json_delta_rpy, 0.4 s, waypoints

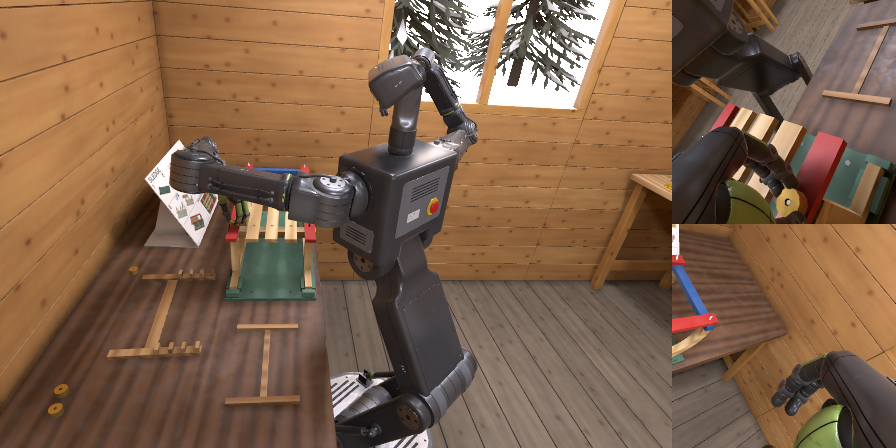R 360 -403 479, 0 0 -100, 98 -18 0, 34, tips 15 22 125, 24 71 126, 6 72 126, -10 40 66, -22 39 60. L 435 220 219, 2 -2 -100, 96 29 1, 18, tips 16 -30 124, 23 -63 125, 7 -65 125, -10 -43 55, -22 -42 51. Base. Camera -521 816 831, 59 -65 -48, -71 -70 7

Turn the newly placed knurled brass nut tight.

{"right": {"position": {"x": -0.6, "y": 0.4, "z": 0.4}, "rotation": {"roll": 0.0, "pitch": 0.3, "yaw": -0.2}, "thumb": {"thumb_x": -0.1, "thumb_y": -0.3, "thumb_z": 0.0}, "index": {"index_x": 0.0, "index_y": 0.4, "index_z": 0.0}, "middle": {"middle_x": 0.0, "middle_y": -0.4, "middle_z": 0.1}, "ring": {"ring_x": 0.0, "ring_y": -0.1, "ring_z": 0.0}, "little": {"little_x": 0.5, "little_y": 0.0, "little_z": -0.5}}, "left": {"position": {"x": -0.5, "y": -1.8, "z": 0.2}, "rotation": {"roll": 1.0, "pitch": 0.5, "yaw": -41.7}, "grip": 0.24, "thumb": {"thumb_x": 0.0, "thumb_y": 3.5, "thumb_z": 0.0}, "index": {"index_x": 0.2, "index_y": -3.3, "index_z": 0.0}, "middle": {"middle_x": 0.0, "middle_y": -3.1, "middle_z": 0.0}, "ring": {"ring_x": 0.2, "ring_y": 0.5, "ring_z": 0.1}, "little": {"little_x": 0.8, "little_y": 0.9, "little_z": 0.7}}, "base": {"forward": -0.1, "left": 0.0, "turn_left": 0.0}}
